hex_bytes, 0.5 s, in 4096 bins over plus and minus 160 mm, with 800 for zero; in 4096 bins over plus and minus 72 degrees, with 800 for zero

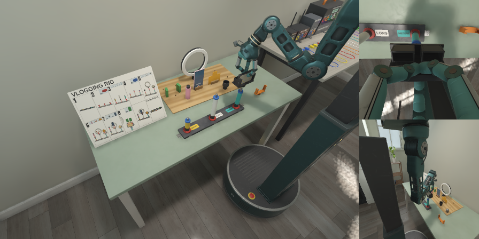R 337 586 828, 9 100 -2, 99 -9 5, 6, tips 0 -5 148, 6 3 149, -19 11 152. Base. Camera 846, 0 76 65, 100 0 0

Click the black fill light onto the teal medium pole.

8057F28627FB7FB7F8B22800800800800800800800800800800800800
